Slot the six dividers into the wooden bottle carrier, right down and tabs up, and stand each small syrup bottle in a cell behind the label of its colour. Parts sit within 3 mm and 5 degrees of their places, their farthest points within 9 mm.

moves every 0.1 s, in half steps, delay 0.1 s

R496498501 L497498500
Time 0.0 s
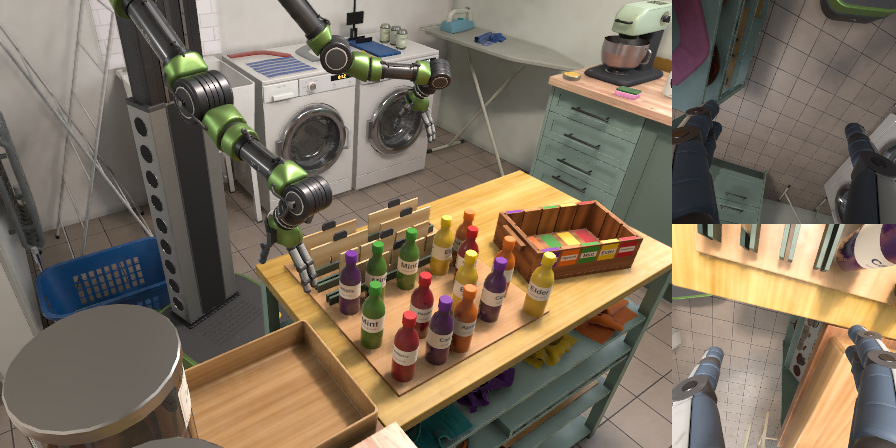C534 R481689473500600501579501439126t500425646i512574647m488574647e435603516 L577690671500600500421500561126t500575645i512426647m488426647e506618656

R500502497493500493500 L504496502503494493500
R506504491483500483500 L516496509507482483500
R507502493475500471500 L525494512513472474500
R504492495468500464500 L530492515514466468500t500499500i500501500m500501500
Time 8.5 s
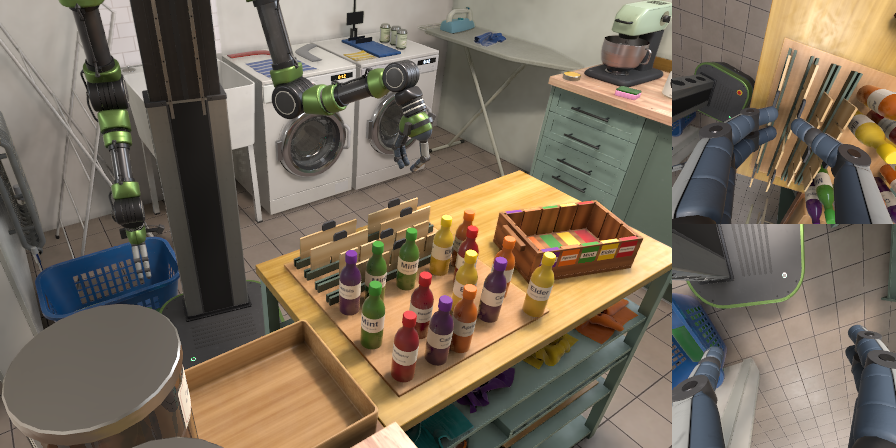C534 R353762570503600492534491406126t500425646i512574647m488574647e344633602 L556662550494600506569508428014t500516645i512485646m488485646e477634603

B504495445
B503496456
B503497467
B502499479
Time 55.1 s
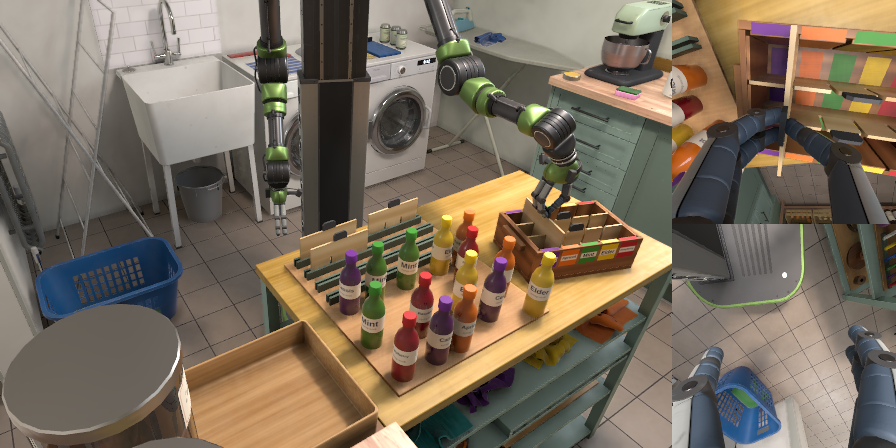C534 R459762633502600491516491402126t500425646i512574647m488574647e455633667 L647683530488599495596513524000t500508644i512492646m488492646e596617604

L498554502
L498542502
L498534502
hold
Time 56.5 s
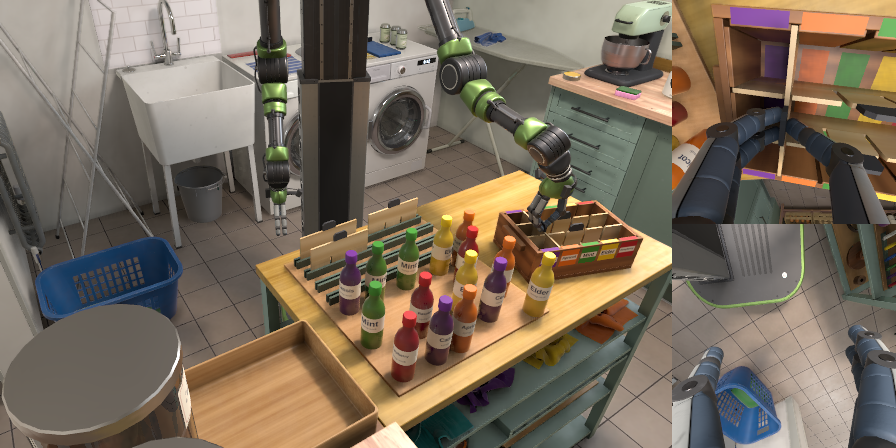C534 R459762633502600491516491402126t500425646i512574647m488574647e455633667 L647692531488599495596513524002t500510645i512490646m488491647e597616603

hold
Lt500502500
Lt500503500m500498500
L500492502i500499500
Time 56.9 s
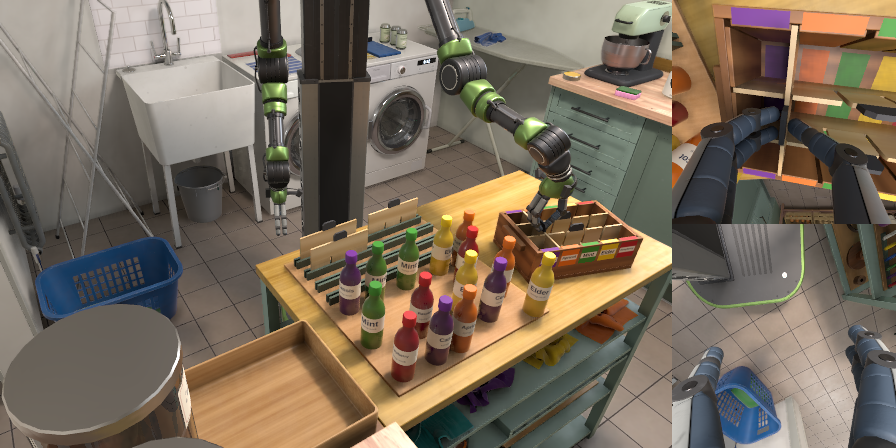C534 R459762633502600491516491402126t500425646i512574647m488574647e455633667 L647692531488599495596513524009t500513645i512487646m488487647e596616603

L497468503t500502501i500499500
L489440504500504500500t500502501i500499500m500499500
L456426513500516500500
L419430523500530498500
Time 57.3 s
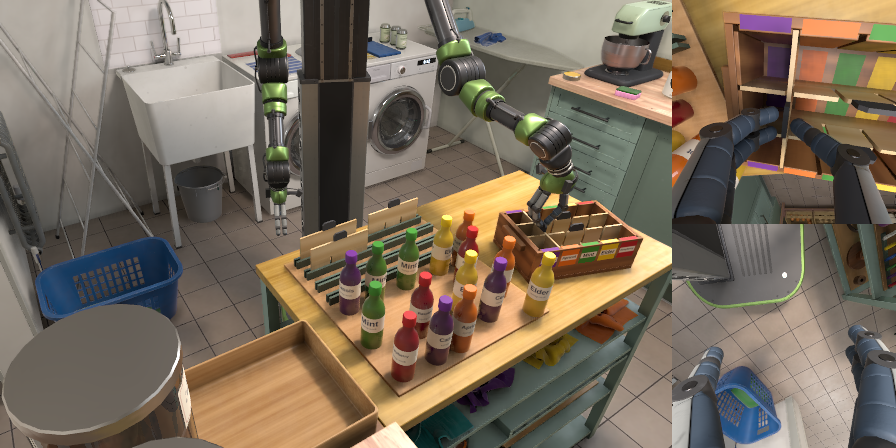C534 R459762633501600491516491402126t500425646i512574647m488574647e455633667 L647687531488599495597513523013t500516645i512486646m488485647e596617604

L384452534500542498500
L364470539500548498500i500499500
L354486541500552498500
L351494543500554498500
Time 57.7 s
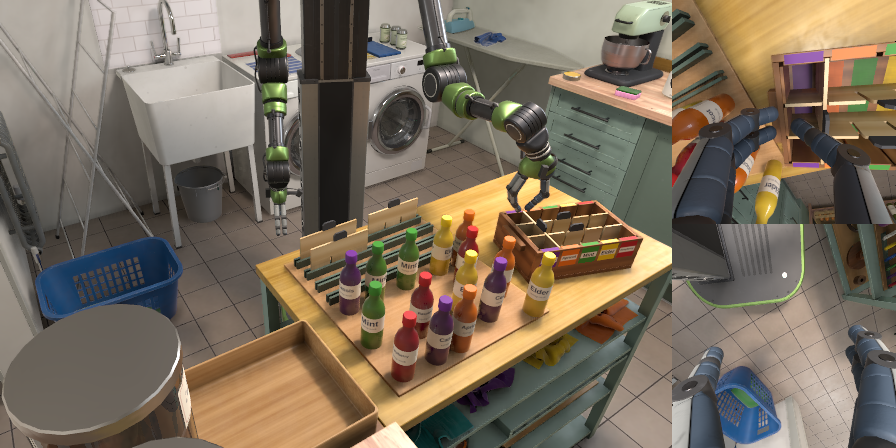C534 R459762633501600491516491402126t500425646i512574647m488574647e455633667 L630680535489599498599511502014t500516646i512485646m488485647e586625614

L351498543500554500500
L351498543500554500500
L353498543502554500500
L352498541500554498500
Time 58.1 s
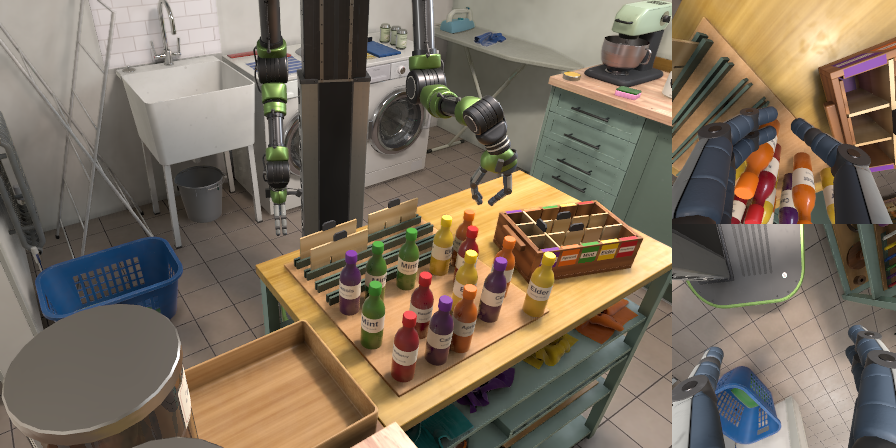C534 R459762633502600491516491402126t500425646i512574647m488574647e455633667 L607679541490599501596510473014t500516646i512485646m488485647e576633627

L352500541500554498500
L352500541500554500500
L354500541500554500500
L353500543500554500500
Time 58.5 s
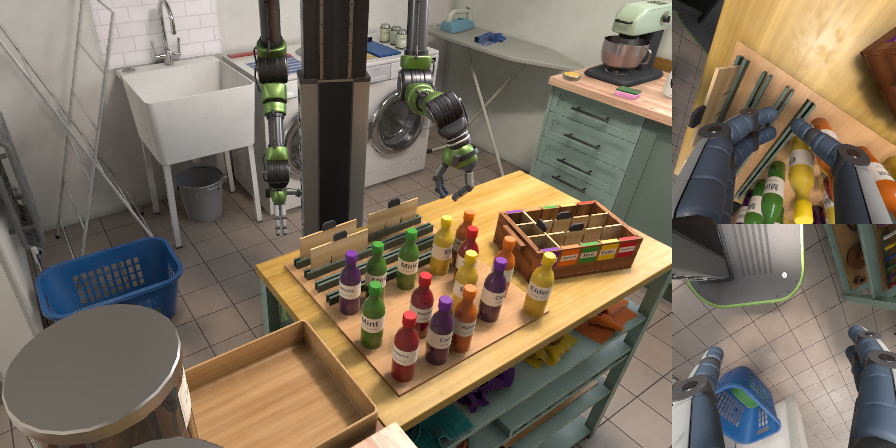C534 R459762633502600491516491402126t500425646i512574647m488574647e455633667 L584679547492600504584509447014t500516646i512485646m488485647e569636638

L353504543500554500500
L357510542500552500500
L375522536500546500500
L397530530500538500500
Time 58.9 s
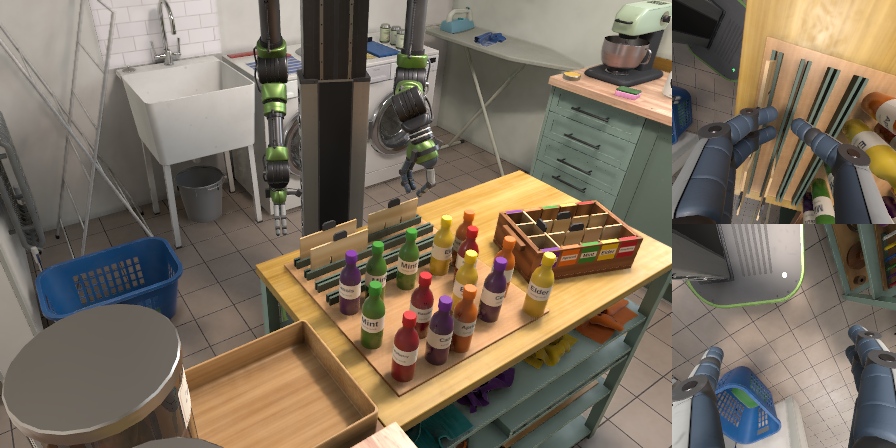C534 R459762633502600491516491402126t500425646i512574647m488574647e455633667 L561680554494600506566508425014t500516646i512485646m488485647e566637647

L434526520
L465516511500514502500
hold
hold
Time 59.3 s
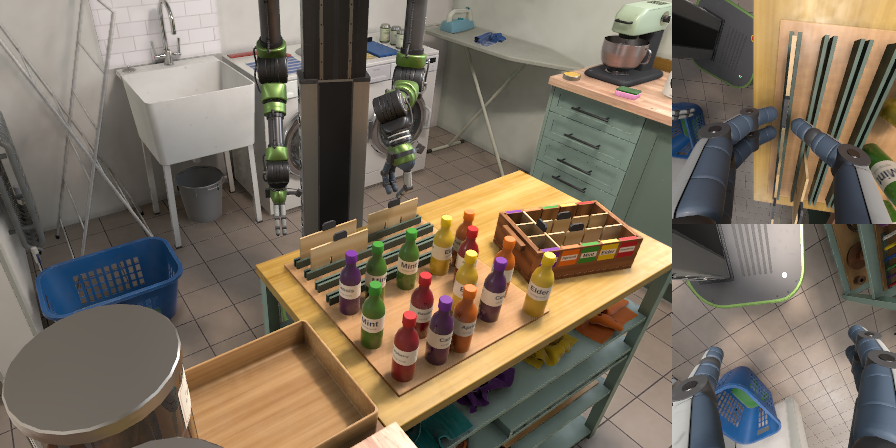C534 R459762633502600491516491402126t500425646i512574647m488574647e455633667 L551684557495600507555508417014t500516646i512485646m488485647e566637650

L500500502
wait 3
L502500500
hold
hold
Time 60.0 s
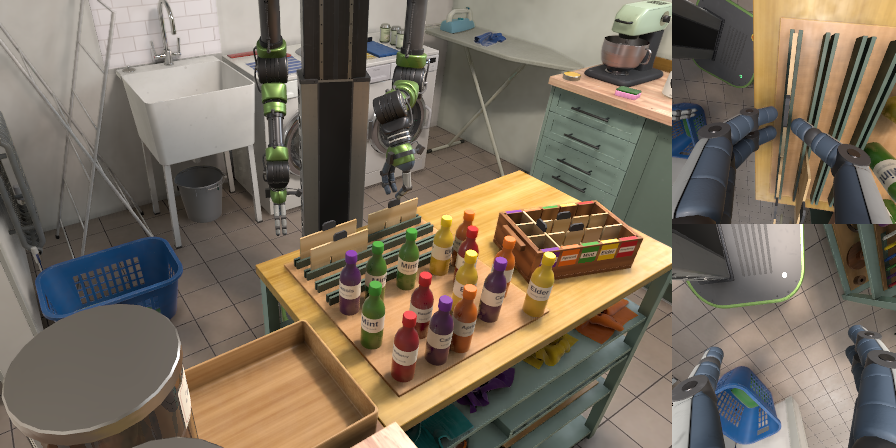C534 R459762633502600491516491402126t500425646i512574647m488574647e455633667 L550684557495600507554509417014t500516646i512485646m488485647e566637650

hold
hold
L502516502
L502532502t500496500i500503500m500504500
L501548504500498498500t500495500i500504500m500505500
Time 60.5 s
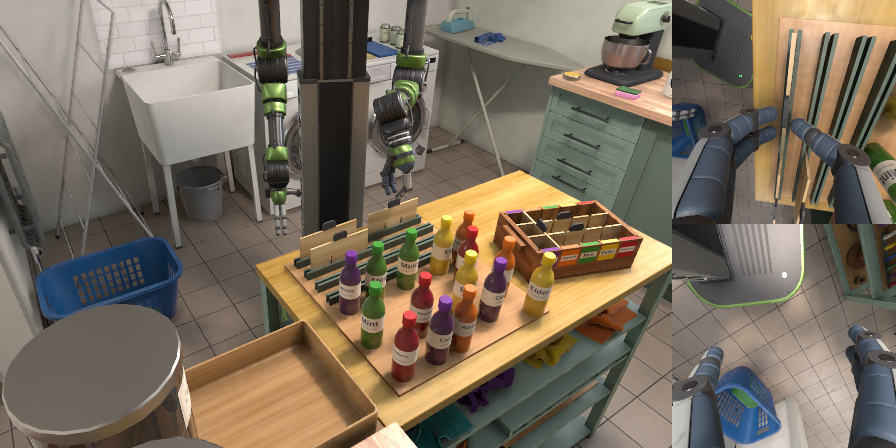C534 R459762633502600491516491402126t500425646i512574647m488574647e455633667 L551685556495600507554509416014t500516646i512485646m488485647e566637650

L502550502t500495500i500504500m500505500
L500538502t500495500i500504500m500505500
L500522502t500495500i500504500m500505500
Lt500499500i500504500m500501500
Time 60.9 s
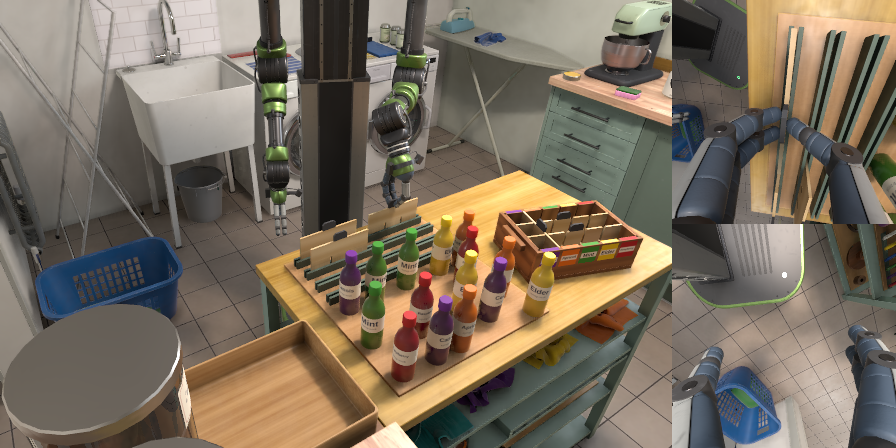C534 R459762633502600491516491402126t500425646i512574647m488574647e455633667 L551692557496600507555508417003t500510646i512490646m488490647e566637651

Lt500498499i500501500m500502499
Lt500490495i500506497m500509496
Lt500481490i500513494m500515493
Lt500476486i500518491m500520490
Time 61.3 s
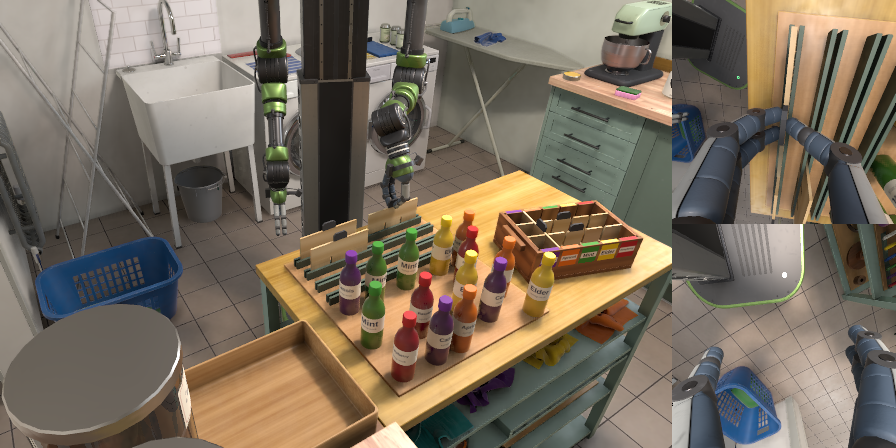C534 R459762633502600491516491402126t500425646i512574647m488574647e455633667 L551693557496600507555508417000t500509645i512491646m488491647e566637651

hold
L502494502
L502470502t500479488
L502438500
L502402500
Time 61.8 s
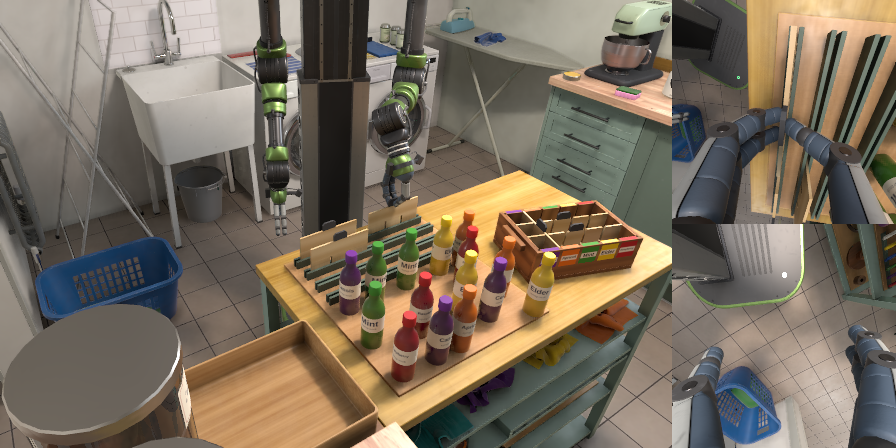C534 R459762633502600491516491402126t500425646i512574647m488574647e455633667 L551691557496600507555508417000t500507644i512491646m488491647e566637651

L504374499
L513358499500496500500
L525354497500492500500
L546362494500486500500
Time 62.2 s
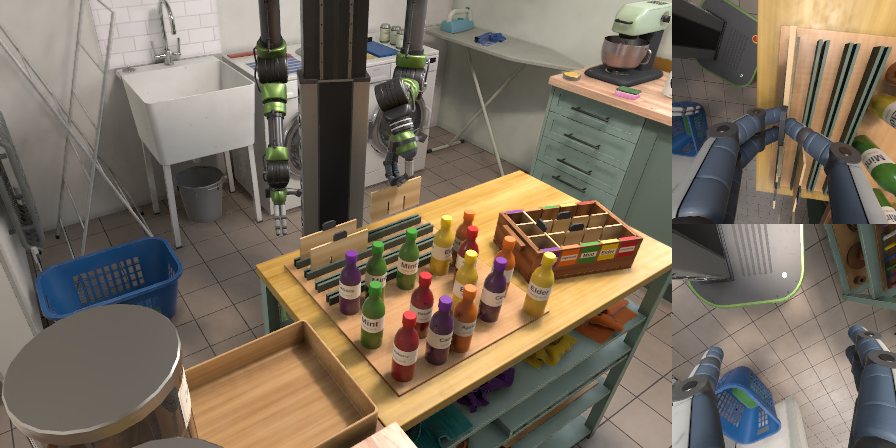C534 R459762633502600491516491402126t500425646i512574647m488574647e455633667 L552673556496600507556508417000t500507644i512491646m488492647e566637649

L568374489502478500500
L594396484502470500500
L615418481502462500500
L632442476502458500500
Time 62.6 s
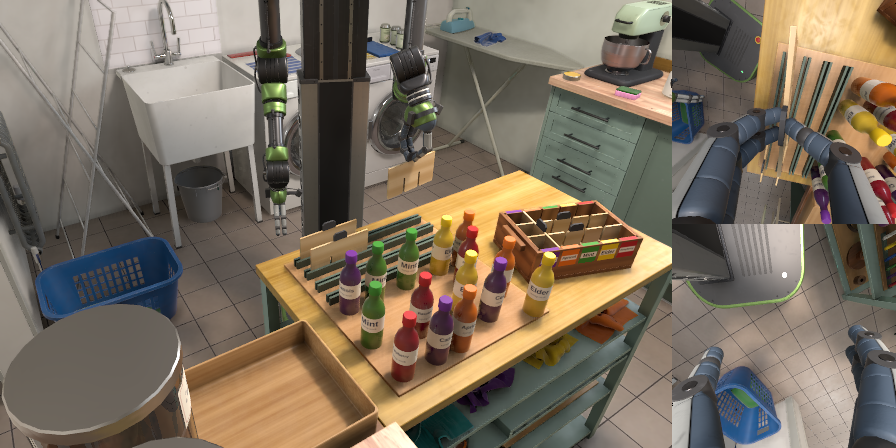C534 R459762633502600491516491402126t500425646i512574647m488574647e455633667 L562654554494600506565509425000t500507644i512491646m488492647e565636641

L643462474502454500500
L647480473500454500500
L649490474500452500500
L649496474500452500500
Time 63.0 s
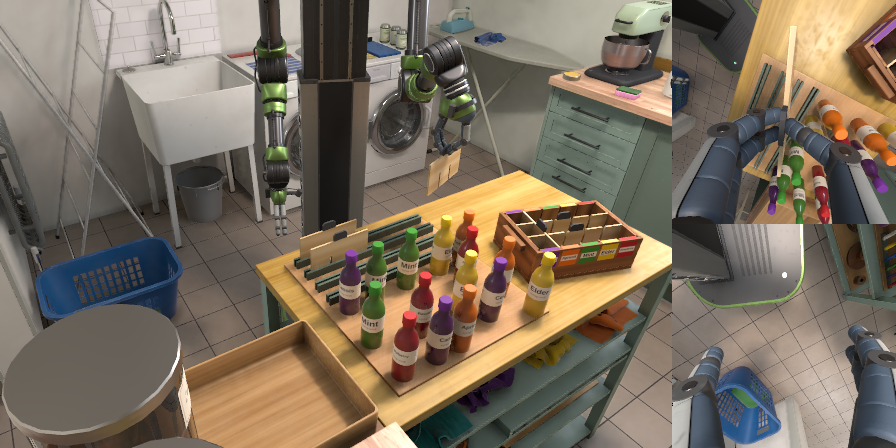C534 R459762633502600491516491402126t500425646i512574647m488574647e455633667 L584648550492600505581510443000t500507644i512491646m488492647e568634632

L649498474500452500500
L649498474500452500500
L649498474500452500500
L651498474500452500500
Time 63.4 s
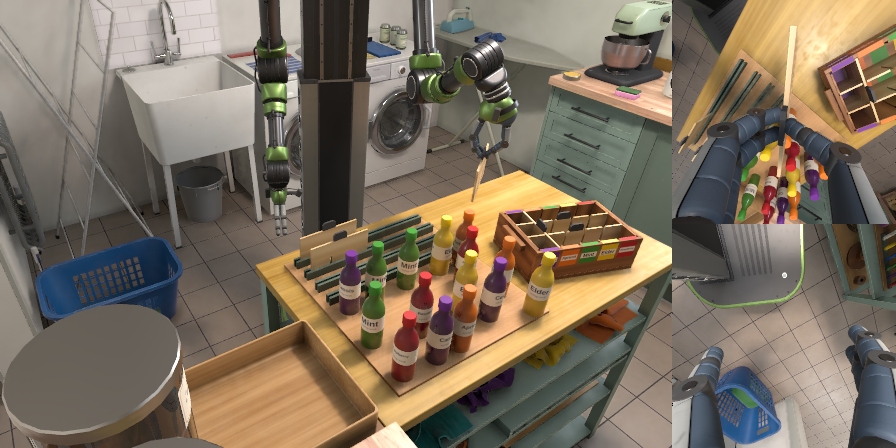C534 R459762633502600491516491402126t500425646i512574647m488574647e455633667 L607648545490599503593511465000t500507644i512491646m488492647e576632624

L651498474500452500500
L649500474500452500500
L647504473500452500500
L645516475498454500500
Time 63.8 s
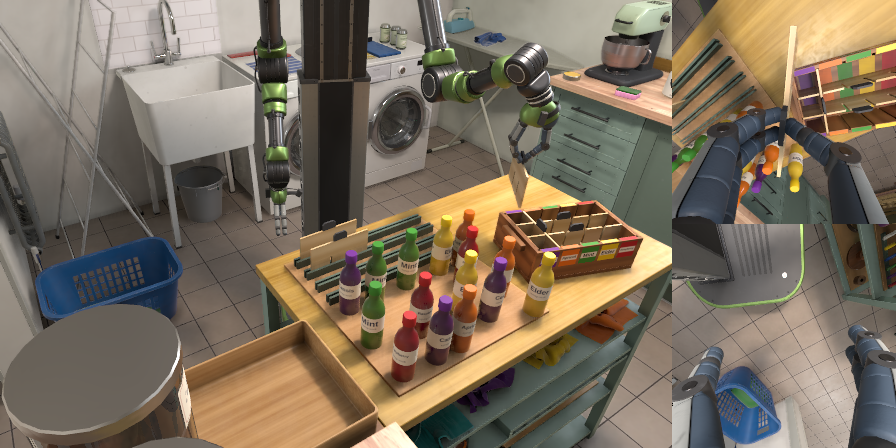C534 R459762633502600491516491402126t500425646i512574647m488574647e455633667 L631648540488599501599512491000t500507644i512491646m488492647e586626614

L643530476498454500500
L630554480498458498500
L611576482500464498500
L579590487500474498500
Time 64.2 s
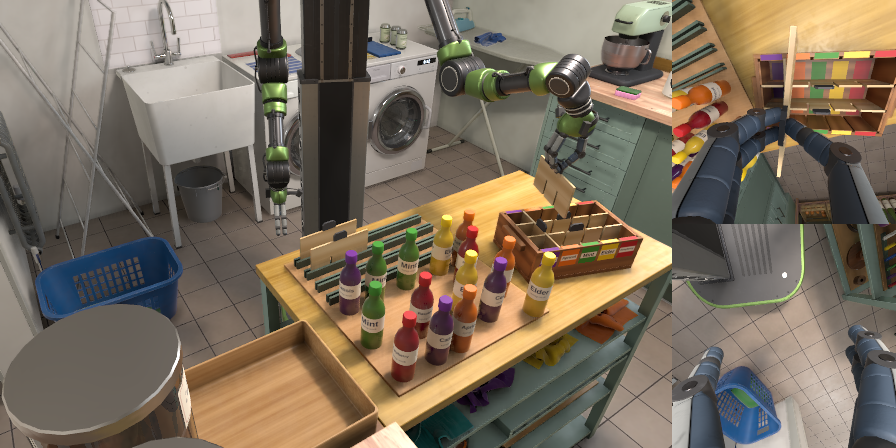C534 R459762633502600491516491402126t500425646i512574647m488574647e455633667 L653653536488599498598512515000t500507644i512491646m488492647e597618607

L549590492498484500500
L523566497
L506538499
hold
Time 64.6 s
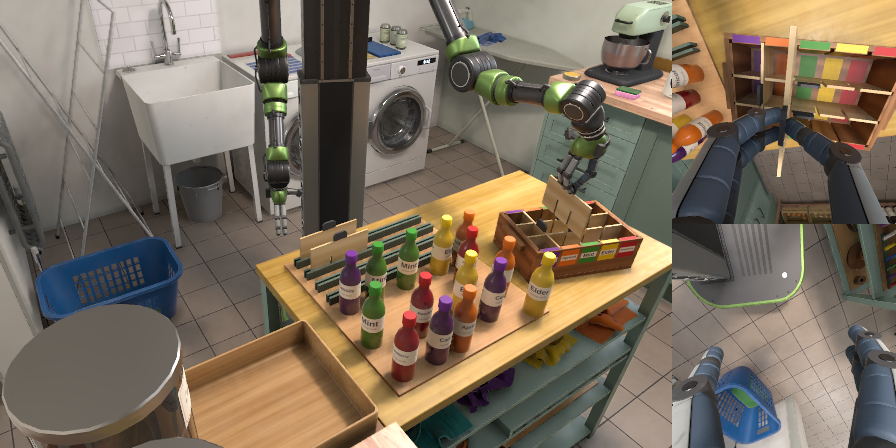C534 R459762633501600491516491402126t500425646i512574647m488574647e455633667 L661666535488599497596513524000t500507644i512491646m488492647e603614604

hold
Lt500480489i500518491m500520490
L498498502
hold
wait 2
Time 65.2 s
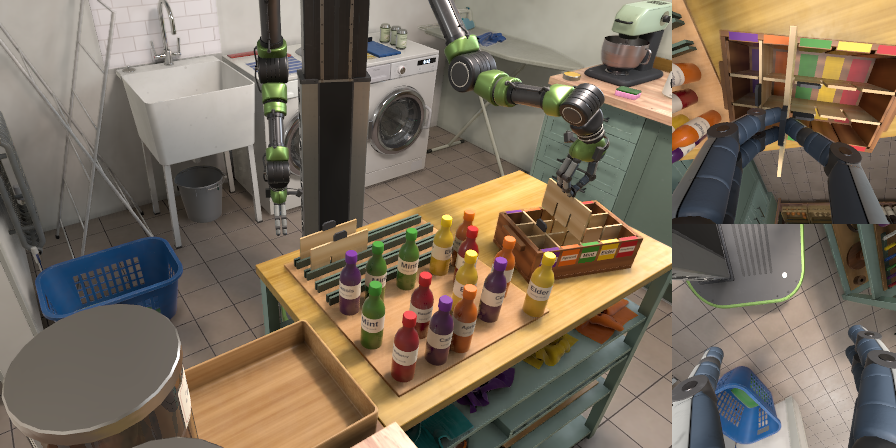C534 R459762633501600491516491402126t500425646i512574647m488574647e455633667 L661668534488599496596512524000t500508644i512491646m488492646e603614604

L498496502
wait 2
L496502499502500498500
L496508499
L496512499502502498500
L496516499
L498518500
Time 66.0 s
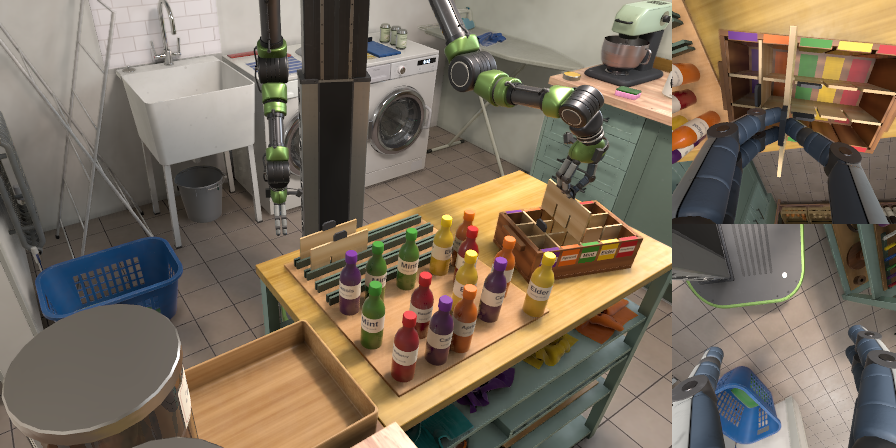C534 R459762633501600491516491402126t500425646i512574647m488574647e455633667 L661669534489599497596512524000t500508644i512491646m488492646e602613603

L498520502
L498516502
hold
L497504503
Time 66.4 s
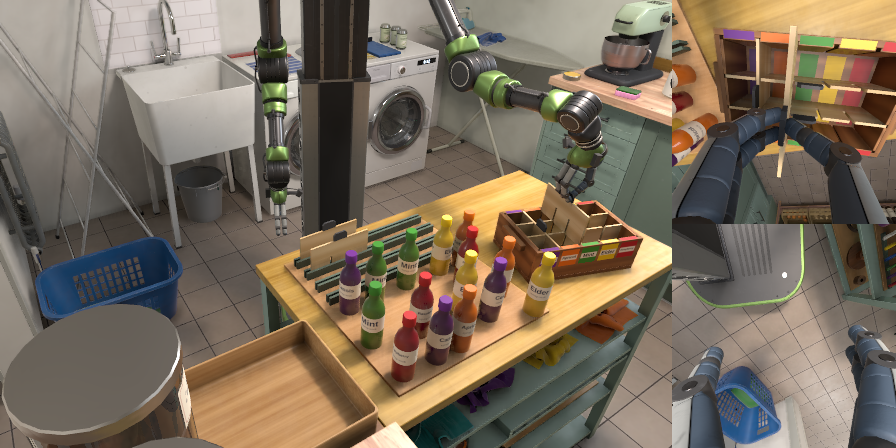C534 R459762633501600491516491402126t500425646i512574647m488574647e455633667 L661672534489599498597511523000t500507644i512491646m488492646e602613603

hold
hold
hold
L500518502t500480490i500519490
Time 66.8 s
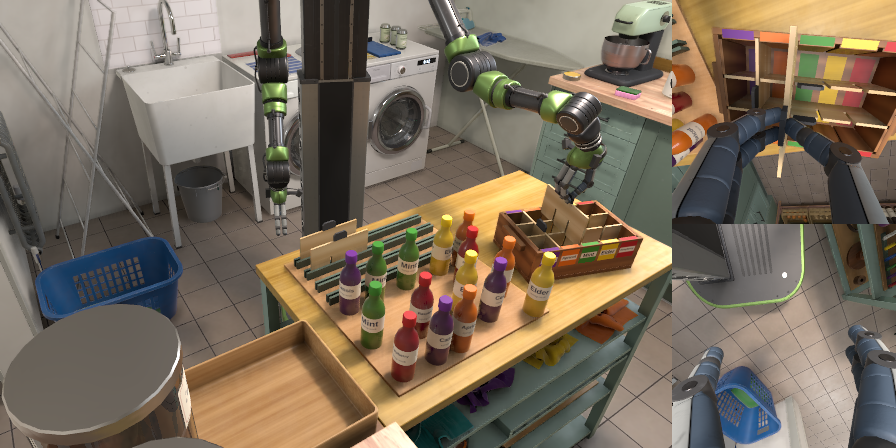C534 R459762633502600491516491402126t500425646i512574647m488574647e455633667 L661672534489599498597511523000t500507644i512491646m488492646e602613603

L500536502
L498552502
L498560502
L498566502
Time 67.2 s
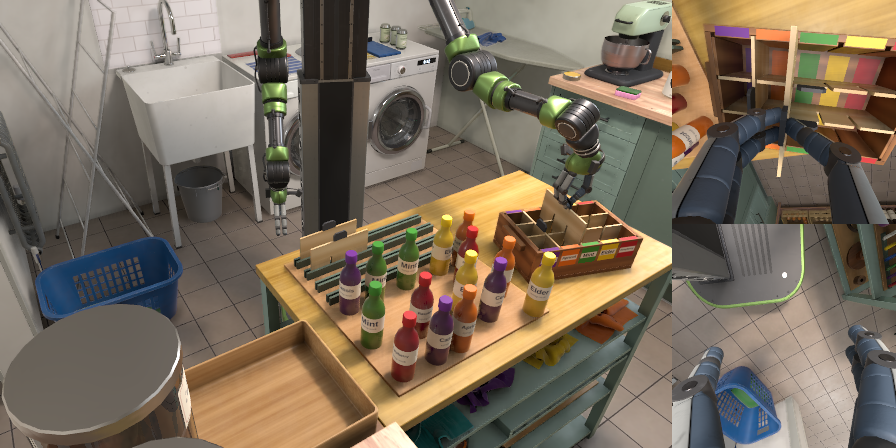C534 R459762633502600491516491402126t500425646i512574647m488574647e455633667 L661677534489599498597511523000t500508645i512492646m488492646e603613603

L497566503
L497560503
L497552503
L499542504
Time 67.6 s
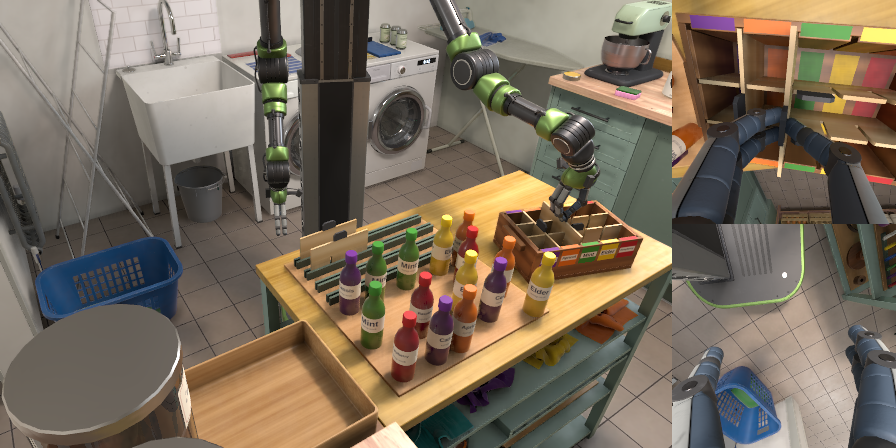C534 R459762633502600491516491402126t500425646i512574647m488574647e455633667 L661687534489599498597511523000t500508645i512492646m488492646e603611602

L500532502
L500520502
hold
hold
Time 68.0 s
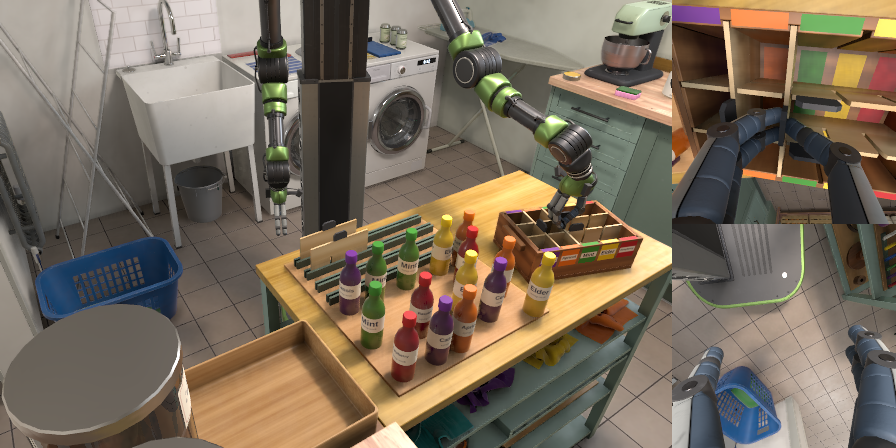C534 R459762633502600491516491402126t500425646i512574647m488574647e455633667 L661692534489599498597511523000t500508645i512492646m488492646e605609600

hold
hold
L498496502t500490496i500510496m500511496
L498494502t500501500i500501500m500501500
Lt500501500i500499500m500499500
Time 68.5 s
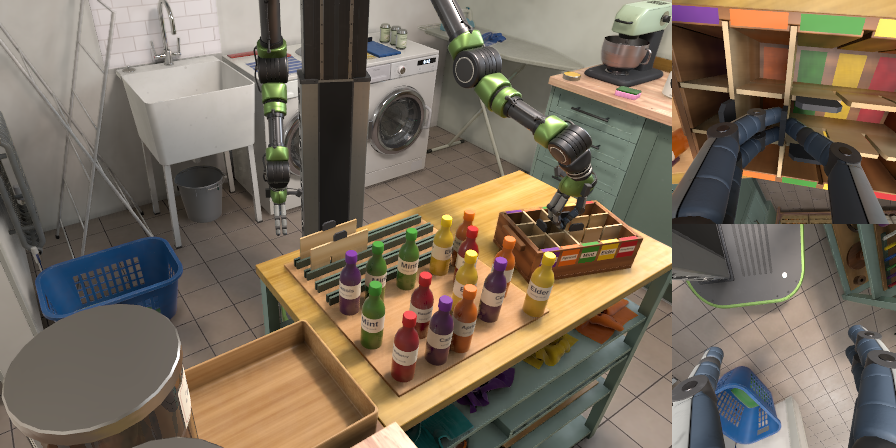C534 R459762633502600491516491402126t500425646i512574647m488574647e455633667 L661692534489599498597511523000t500508645i512491646m488492647e605609600

Lt500502500i500497500m500497500
Lt500503499i500496499m500496499
Lt500505500i500495500m500495500
Lt500505500i500497500m500496500
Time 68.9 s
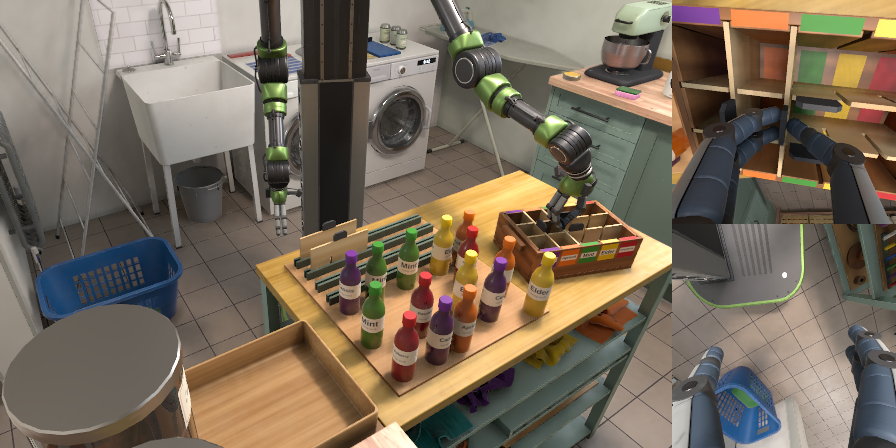C534 R459762633501600491516491402126t500425646i512574647m488574647e455633667 L661692534489599498597511523007t500512645i512488646m488488646e604610600

hold
L498492502
L496466501
L491436502
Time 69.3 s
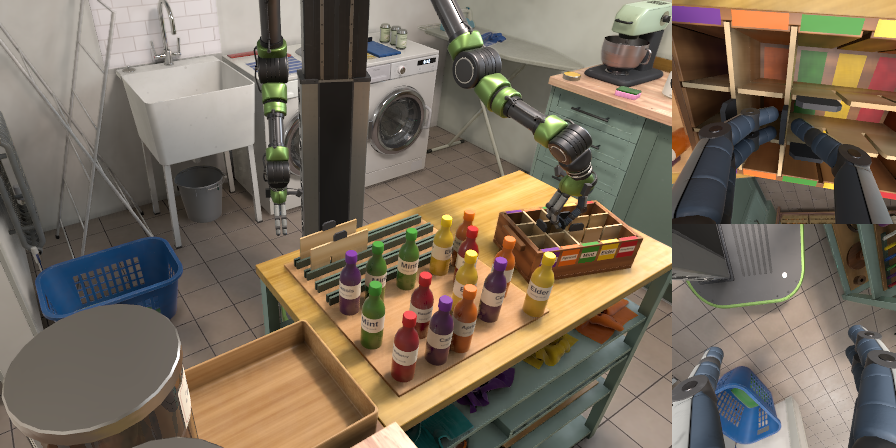C534 R459762633501600491516491402126t500425646i512574647m488574647e455633667 L661692534489599498597511523014t500516645i512486646m488485647e604610600

L474404498500506498500i500499501
L449386497500512498500
L416392491500520500500
L388410489502526500500
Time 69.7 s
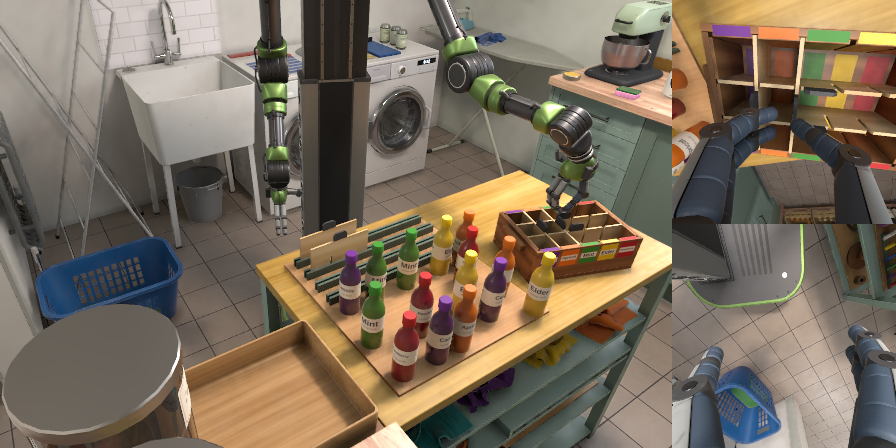C534 R459762633501600491516491402126t500425646i512574647m488574647e455633667 L657678533490599498597510520014t500516645i512485647m488485647e601614604

L364438486502530500500
L352460483502534500500
L346480482500536500500
L344490482500536500500
